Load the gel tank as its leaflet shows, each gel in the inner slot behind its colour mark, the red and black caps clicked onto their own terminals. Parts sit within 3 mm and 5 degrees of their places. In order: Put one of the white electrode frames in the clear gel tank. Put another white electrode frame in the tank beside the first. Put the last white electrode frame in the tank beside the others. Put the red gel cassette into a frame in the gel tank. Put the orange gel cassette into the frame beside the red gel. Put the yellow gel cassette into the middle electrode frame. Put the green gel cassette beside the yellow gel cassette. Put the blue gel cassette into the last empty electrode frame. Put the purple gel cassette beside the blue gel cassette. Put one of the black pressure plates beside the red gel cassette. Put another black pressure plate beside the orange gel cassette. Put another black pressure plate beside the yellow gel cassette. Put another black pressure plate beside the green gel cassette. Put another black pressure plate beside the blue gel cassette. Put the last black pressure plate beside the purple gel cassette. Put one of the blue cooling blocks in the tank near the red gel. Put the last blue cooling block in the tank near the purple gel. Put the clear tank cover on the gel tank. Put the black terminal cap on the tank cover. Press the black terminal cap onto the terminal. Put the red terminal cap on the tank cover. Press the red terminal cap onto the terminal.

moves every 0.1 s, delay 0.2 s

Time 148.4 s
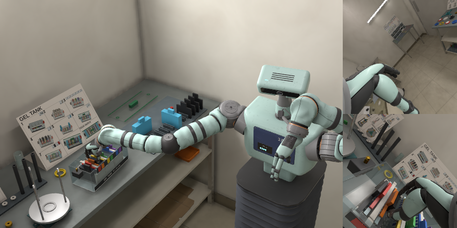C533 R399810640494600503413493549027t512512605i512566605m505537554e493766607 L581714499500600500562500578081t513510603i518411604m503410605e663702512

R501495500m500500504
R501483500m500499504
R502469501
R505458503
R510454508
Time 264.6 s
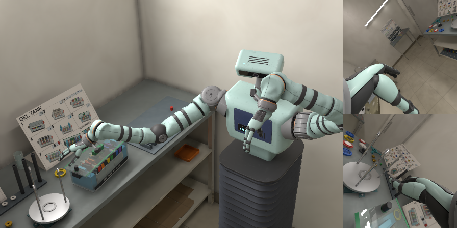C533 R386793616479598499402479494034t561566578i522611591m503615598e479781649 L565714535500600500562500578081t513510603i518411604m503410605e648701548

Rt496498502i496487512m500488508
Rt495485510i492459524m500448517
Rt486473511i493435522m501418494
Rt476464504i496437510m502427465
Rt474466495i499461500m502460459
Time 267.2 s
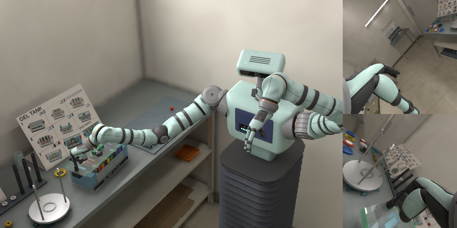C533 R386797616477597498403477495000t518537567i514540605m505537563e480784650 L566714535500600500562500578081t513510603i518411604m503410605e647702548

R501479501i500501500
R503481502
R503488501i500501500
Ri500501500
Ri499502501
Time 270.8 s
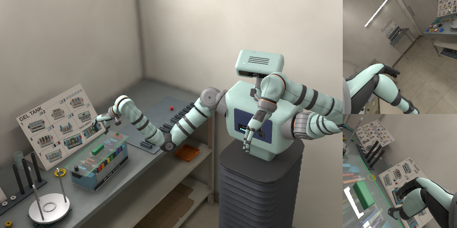C533 R408787666479598504405478522032t513516604i517560605m503561605e489804661 L565714535500600500562500578081t513510603i518411604m503410605e648702548

R528505545500508499500t500501500i500499500m500499500
R529506545501509499500i500502500m500501500e509511515
R530506545501509499500m500501500e509511517
R530505545500508500500e508510515
R531505544500508500500e507509515
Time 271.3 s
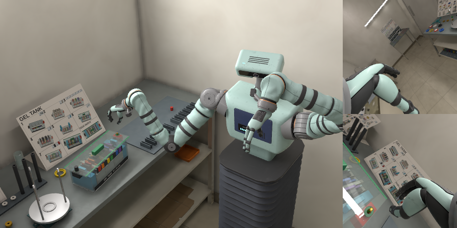C533 R423791695480598508410478538026t513520604i518558605m504559605e494811667 L565714535500600500562500578081t513510603i518411604m503410605e648701548

R532505543500509499500e508508515
R532505542500509499500
R533505542501508499500
R534505541501508500500
R534505540500509500500
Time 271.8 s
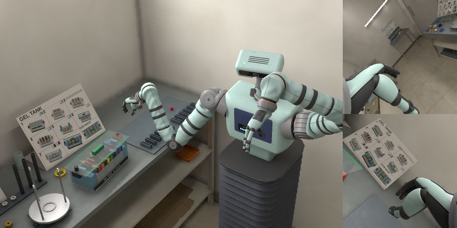C533 R439795719482598510417479552029t513519604i518560605m504560605e498815676 L565713535500600500562500578081t513510603i518411604m503410605e648701548

R535505540500509499500e509506520
R536504539501508499500
R537504539501508500500
R537505538500508500500
R537505538500508500500
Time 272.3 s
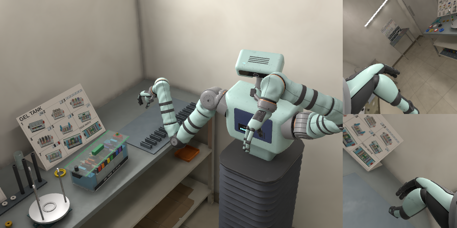C533 R457798743484598514426479564029t513519604i518560605m504560605e502818686 L565714535500600500562500578081t513510603i518411604m503410605e648702548

R536505538500509499500e515504524
R536505538501509499500e517504525
R537505538501509500500e518504524
R536507537500509500500
R532516533500508500500
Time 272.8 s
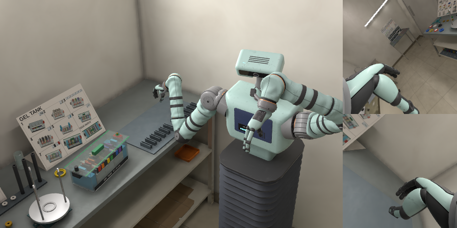C533 R476802765486598516437479575029t513519604i518560605m504560605e508820698 L565714535500600500562500578081t513510603i518411604m503410605e647702548

R527524527501506500500
R519529518
R510530509
R504524503500501500500
R501515501
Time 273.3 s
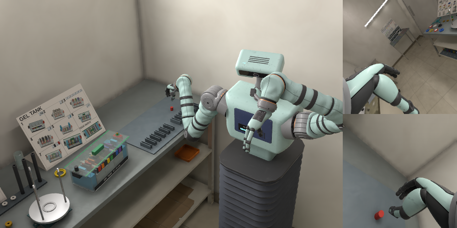C533 R490811781488598518446479582029t513519604i518560605m504560605e522825705 L565714535500600500562500578081t513510603i518411604m503410605e647702548

R500507500
R501501500
hold
hold
hold
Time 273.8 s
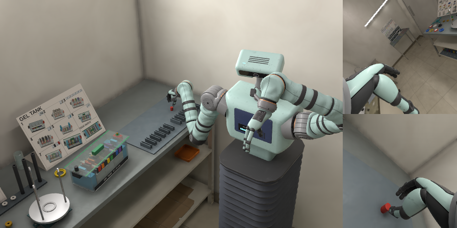C533 R492821783488598518447479582029t513519604i518560605m504560605e527827702 L565714535500600500562500578081t513510603i518411604m503410605e647702548

R501508500
R500516500500499499500
R500517500
R501515500t500503500i500498500m500498500
R501510500t500505500i500496500m500495500
R501504500i500496500
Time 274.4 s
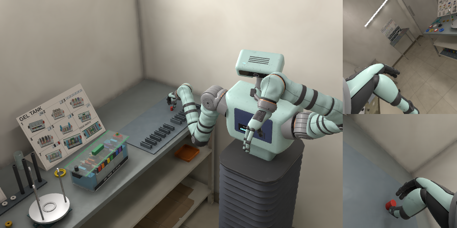C533 R492827783489598518446479582029t513519604i518560605m504560605e531828700 L565714535500600500562500578081t513510603i518411604m503410605e647702548

Rt500504500i500496500m500495500
Rt500503500i500496500m500495500
Rt500503500i500496500m500495500
Rt500503500i500496500m500495500
Rt500504500i500495500m500495500
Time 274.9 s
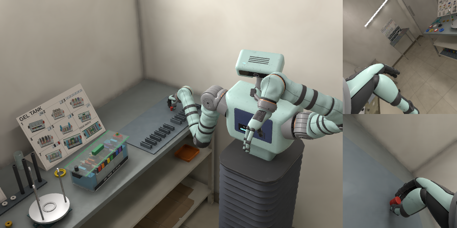C533 R492830782489598518446479582017t513524604i518555605m504554605e532829699 L565714535500600500562500578081t513510603i518411604m503410605e647702548

Rt500499500i500501500m500497500
Rt500504499i500498499m500499499
Rt501510497i500494498m500498498
R501497501t501512496i500493498
R501487500t500509497i499495498
